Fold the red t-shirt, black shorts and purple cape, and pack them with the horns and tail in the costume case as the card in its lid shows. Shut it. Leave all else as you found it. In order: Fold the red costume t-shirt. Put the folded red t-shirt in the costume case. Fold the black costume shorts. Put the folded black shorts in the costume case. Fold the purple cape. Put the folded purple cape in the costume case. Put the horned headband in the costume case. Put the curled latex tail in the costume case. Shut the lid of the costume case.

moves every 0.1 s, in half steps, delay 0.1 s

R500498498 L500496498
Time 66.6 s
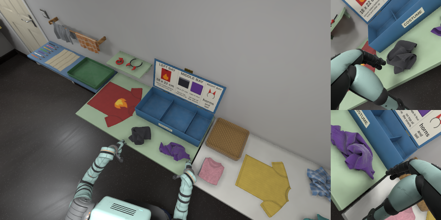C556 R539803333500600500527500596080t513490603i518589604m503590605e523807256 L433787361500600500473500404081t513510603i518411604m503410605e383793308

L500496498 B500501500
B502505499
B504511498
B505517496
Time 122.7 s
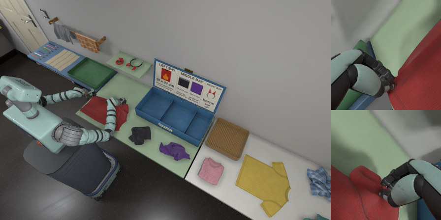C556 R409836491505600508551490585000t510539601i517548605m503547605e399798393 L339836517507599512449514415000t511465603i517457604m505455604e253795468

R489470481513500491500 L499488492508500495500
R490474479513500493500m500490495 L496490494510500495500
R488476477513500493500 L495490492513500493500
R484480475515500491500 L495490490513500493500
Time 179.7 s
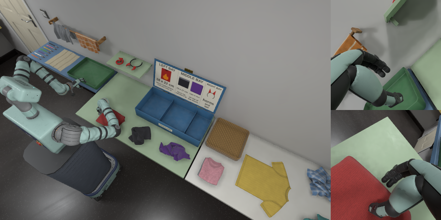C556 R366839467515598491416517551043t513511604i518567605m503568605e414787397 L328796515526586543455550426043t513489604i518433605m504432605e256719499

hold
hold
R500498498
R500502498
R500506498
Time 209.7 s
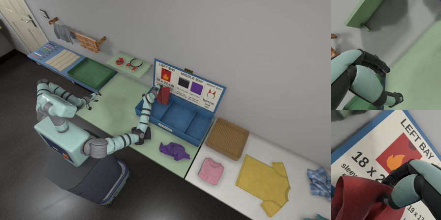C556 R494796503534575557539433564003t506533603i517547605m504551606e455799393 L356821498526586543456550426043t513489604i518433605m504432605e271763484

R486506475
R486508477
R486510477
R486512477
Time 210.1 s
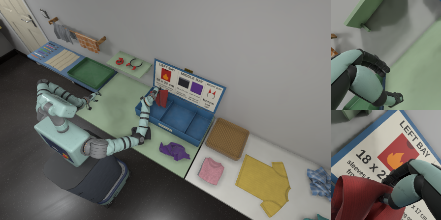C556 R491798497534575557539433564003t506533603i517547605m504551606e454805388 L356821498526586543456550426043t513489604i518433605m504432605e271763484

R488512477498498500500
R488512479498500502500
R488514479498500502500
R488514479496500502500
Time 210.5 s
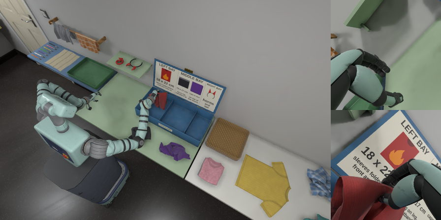C556 R488801493534575556539434564003t506533603i517547605m504551606e454809384 L356821498526586543456550426043t513489604i518433605m504432605e271763484

R488514479496500502500e503508484
R490516479496500504500
R489514481
R489512485498500502500
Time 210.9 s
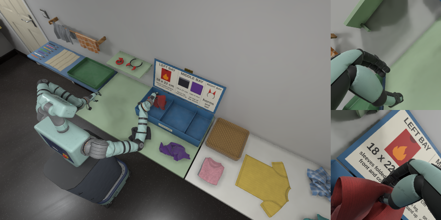C556 R486806488532578554540437567003t506533603i517547605m504551606e453812379 L356821498526586543456550426043t513489604i518433605m504432605e271763484

R493508489498500502500
R496502494
hold
hold
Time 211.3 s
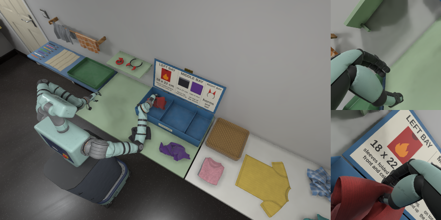C556 R484808486532579553541438567003t506533603i517547605m504551606e453813378 L356821498526586543456550426043t513489604i518433605m504432605e271763484

hold
R497500492498500502500
R493504485494498502500
R489508481492498503500
R488510479489500507500
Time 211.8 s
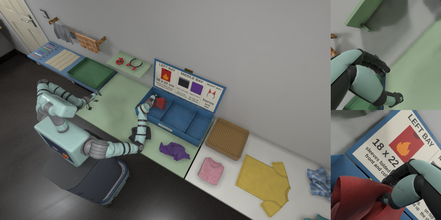C556 R483809484530581551541441569003t506533603i517547605m504551606e453813377 L356821498526586543456550426043t513489604i518433605m504432605e271763484

R488512477487500507500
R488514477487500507500
R488514479487500507500
R488514479487500507500
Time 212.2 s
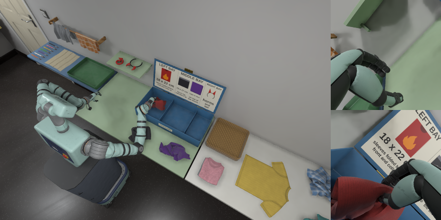C556 R480813479526586543544450574003t506533603i517546604m504551606e453814375 L356821498526586543456550426043t513489604i518433605m504432605e271763484

R488514479487500507500
R488514479485500509500
R489516481485500509500
R489516481485500509500
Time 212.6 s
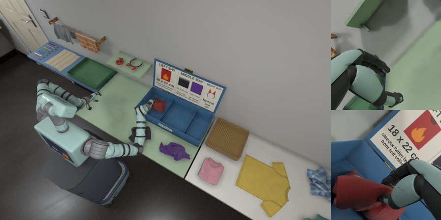C556 R478817475520592534547461579003t506532603i517546604m504551605e453815373 L356821498526586543456550426043t513489604i518433605m504432605e271763484

R489518481485500509500
R489518483485500509500
R489520483483500511500
R491520483483500511500
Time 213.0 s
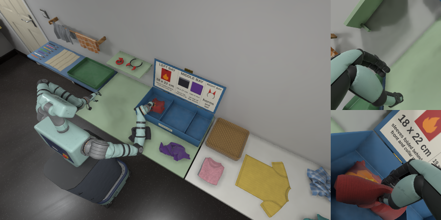C556 R475822471514596523549473583003t506532603i517546604m504550605e452815373 L356821498526586543456550426043t513489604i518433605m504432605e271763484

R491520485483500511500
R491520485483500511500
R493516487485500509500
R495510492490500505500
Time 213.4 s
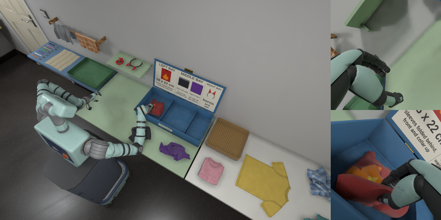C556 R473828467505599509551489585003t506532603i517545604m504550605e452815375 L356821498526586543456550426043t513489604i518433605m504432605e271763484

R496504496m500488495
hold
hold
Rm499488495
hold
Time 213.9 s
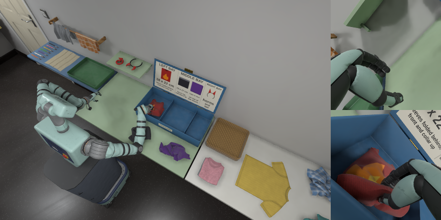C556 R473829467505600507551491585003t506532603i517545604m505550605e452815375 L356821498526586543456550426043t513489604i518433605m504432605e271763484

hold
hold
Rt511531485
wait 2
Rt511531484i499483491
hold
Rm501487494
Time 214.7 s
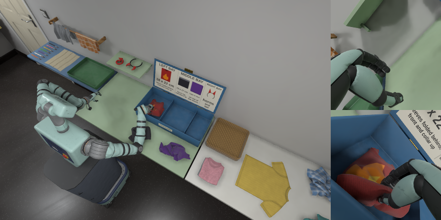C556 R473829467505600507551491585003t506532604i518545604m503550605e452815375 L356821498526586543456550426043t513489604i518433605m504432605e271763484

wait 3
Ri497484492
hold
hold
Ri498483491
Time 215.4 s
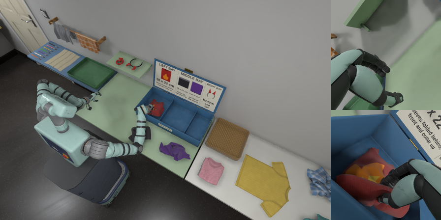C556 R473829467505600507551491585003t506532604i518545604m505549605e452815375 L356821498526586543456550426043t513489604i518433605m504432605e271763484

hold
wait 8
R500502500498500502500
R502506502494500504500
R502508502494500506500
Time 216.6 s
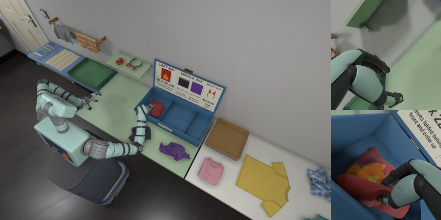C556 R473830467504600506551493585002t506532604i517545604m505549605e452815376 L356821498526586543456550426043t513489604i518433605m504432605e271763484

R502510502494500506500
R502508502494500504500
R502506500494500504500
R500502500
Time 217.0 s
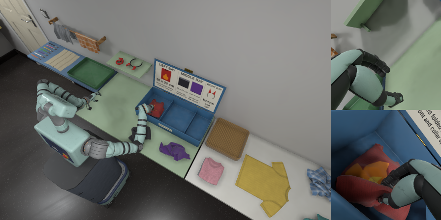C556 R473832468500600501552499586002t506532604i517545604m505549605e452814378 L356821498526586543456550426043t513489604i518433605m504432605e271763484

hold
R498498498
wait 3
Rt509526488i499487494m499490496
Rt508512496i500496498m498496498
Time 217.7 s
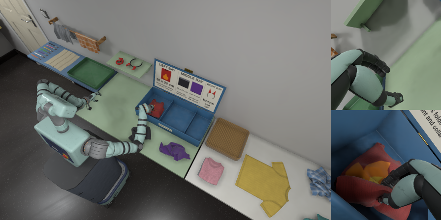C556 R473833468499600500552500586002t506532604i517545604m505549605e452814379 L356821498526586543456550426043t513489604i518433605m504432605e271763484

Rt507500500i501504501m498500499
R500496498498500500500t508493501i502509501m499505500
Rt508497501i501505501m500501500
R498496498t506493500i500508500m500507500
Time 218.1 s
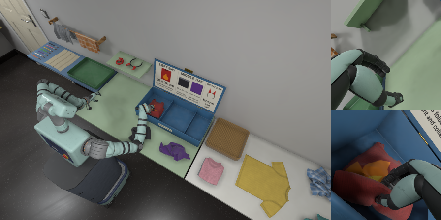C556 R473833468499600499552501586012t511527605i518551605m504552605e452813379 L356821498526586543456550426043t513489604i518433605m504432605e271763484

R498496498500500502500t503497499i500503500m500502500
R498496496498500502500t502491499i500506500m500507500
Rt499498500i500501500m500502500
Rt498494500i500506500m500507500
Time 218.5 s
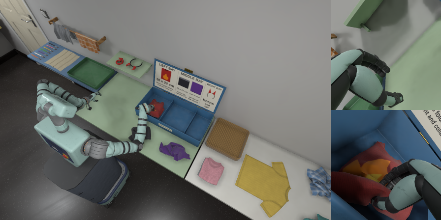C556 R473833468499600498552503586025t515519604i518558605m504558605e452813379 L356821498526586543456550426043t513489604i518433605m504432605e271763484

Rt498498500i500503500m500503500
Rt499494500i500507500m500507500
hold
hold
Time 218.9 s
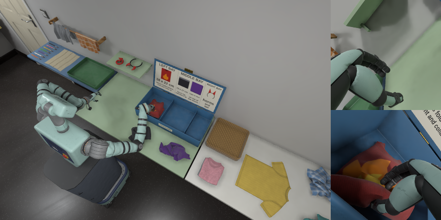C556 R473833468499600498552503586034t513516604i518563605m504563605e452813379 L356821498526586543456550426043t513489604i518433605m504432605e271763484

hold
hold
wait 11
R500484498498500502500
R500470498496500502500
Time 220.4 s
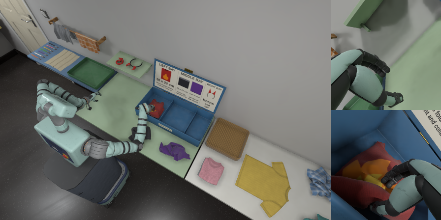C556 R473832468498600498552503586039t513513604i518565605m504565605e452813379 L356821498526586543456550426043t513489604i518433605m504432605e271763484

R498458498496500502500
R498450498496500504500
R502446498
R504448496498500502500t500499500i500501500m500501500
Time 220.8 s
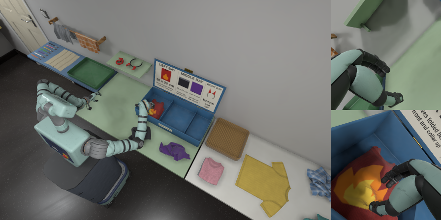C556 R473823468496600494552507585039t513513604i518565605m504565605e453810383 L356821498526586543456550426043t513489604i518433605m504432605e271763484

R507448490502500506500
R513448483505500510500t500498500i500502500m500502500
R522452478507500513500m500501500
R524456474509502515500m500501500
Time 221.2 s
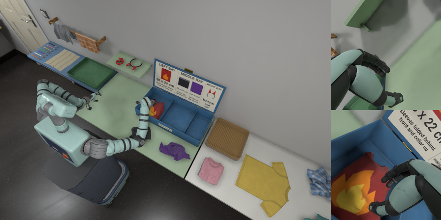C556 R475812465491600497551508586042t513512604i518566605m503567605e456806385 L356821498526586543456550426043t513489604i518433605m504432605e271763484

R522464476509502515500
R517474481507500511500
R509486491504500506500
R500494496
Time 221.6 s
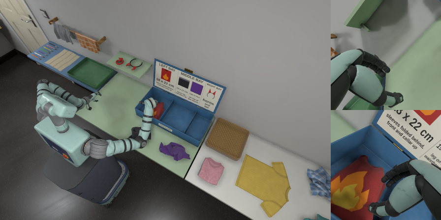C556 R480806461482598503551507586043t513512604i518567605m503567605e459803382 L357821498526586543456550426043t513489604i518433605m504432605e271763484

R498496498
hold
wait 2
B500499500
R496498500 B500498500
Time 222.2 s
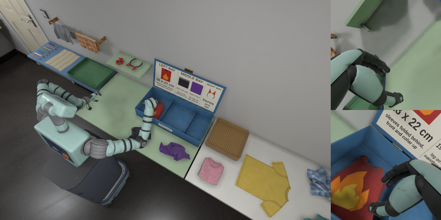C556 R480806461481598502551508586043t513512604i518567605m503567605e460803382 L357821498526586543456550426043t513489604i518433605m504432605e271763484

R494498502 B500497500
R492496501 B500496500
R490496503 B500495500
R490496503 B500494500
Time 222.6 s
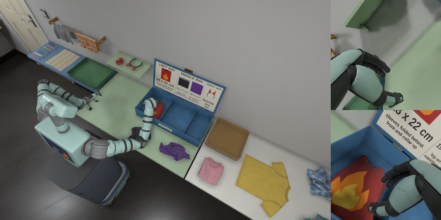C556 R480806461481598502551508586043t513512604i518567605m503567605e460803382 L358821497526586543456550426043t513489604i518433605m504432605e272763484

R488496505 B500493500
R485498507 B500492500
R485498507 B500492500
R483496507 B500491500
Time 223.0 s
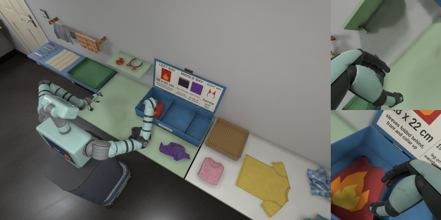C556 R480806462481598502551508586043t513512604i518567605m503567605e463803381 L361821495526586543456550426043t513489604i518433605m504432605e275763482

R479496508 B500489500
R479498508 B500488500
R479498508 B500488500
R479498510 B500487500
